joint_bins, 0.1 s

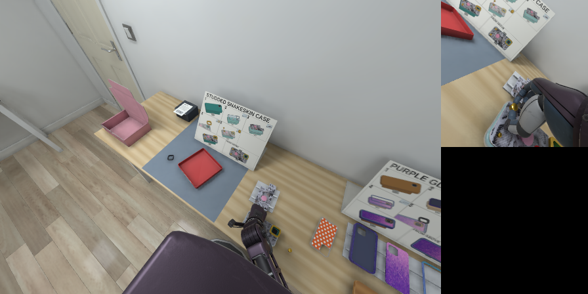R joints -4 13 -52 98 -28 -57 59, 329 24 42, 7 6 -100, 99 10 7, 6, tips 15 26 90, 15 52 92, 5 36 62, -8 34 56, -18 33 50. Torso joints 859. Base. Camera 110 40 771, 49 34 -80, 56 -83 0

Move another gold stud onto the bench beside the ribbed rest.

128 128 128 128 128 128 128 13 128 127 128 128 130 128 128 128 128 128 128 128 128 128 128 128 128 128 128
